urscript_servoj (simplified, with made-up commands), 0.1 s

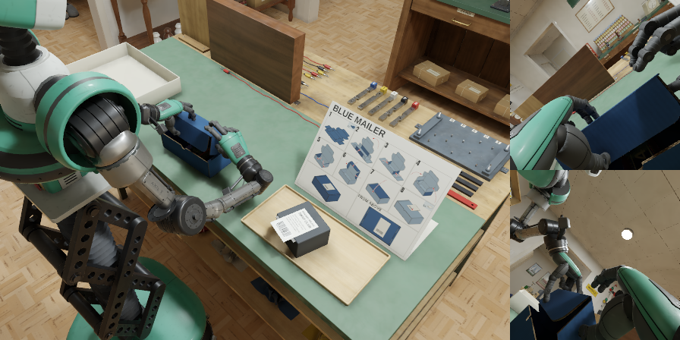R joints 12 22 -16 64 139 -87 -120, 416 -104 974, 22 93 -28, -8 30 95, 63, tips 14 8 124, 24 86 126, 6 86 125, -10 41 66, -21 39 60. L joints 15 30 -61 119 -29 -73 70, 412 36 953, 41 1 -91, -91 2 -41, 56, tips 14 -11 124, 24 -82 125, 6 -82 125, -10 -40 63, -22 -40 58. Torso joints 399. Base. Camera -266 -876 1847, 53 47 -71, 66 -75 0
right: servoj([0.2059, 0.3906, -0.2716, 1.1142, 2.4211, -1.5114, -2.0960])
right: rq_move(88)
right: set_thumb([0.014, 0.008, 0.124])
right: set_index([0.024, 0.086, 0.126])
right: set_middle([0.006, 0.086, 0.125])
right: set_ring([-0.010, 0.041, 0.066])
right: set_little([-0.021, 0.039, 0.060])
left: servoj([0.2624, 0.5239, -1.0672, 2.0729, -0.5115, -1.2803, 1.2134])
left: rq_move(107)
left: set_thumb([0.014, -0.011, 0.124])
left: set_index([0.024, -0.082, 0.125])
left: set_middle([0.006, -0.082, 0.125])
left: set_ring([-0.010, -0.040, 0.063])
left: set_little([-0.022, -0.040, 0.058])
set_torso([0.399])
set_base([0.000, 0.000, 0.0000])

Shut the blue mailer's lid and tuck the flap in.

right: servoj([0.2384, 0.4044, -0.2580, 1.0660, 2.4158, -1.5910, -2.1491])
right: rq_move(90)
right: set_thumb([0.015, 0.008, 0.124])
right: set_ring([-0.010, 0.041, 0.065])
left: servoj([0.2295, 0.5299, -1.0994, 2.0248, -0.6613, -1.2159, 1.3134])
left: rq_move(154)
left: set_thumb([0.016, -0.019, 0.124])
left: set_index([0.024, -0.077, 0.125])
left: set_middle([0.006, -0.078, 0.125])
left: set_ring([-0.010, -0.040, 0.064])
left: set_little([-0.021, -0.039, 0.057])
set_base([0.000, 0.000, 0.0003])
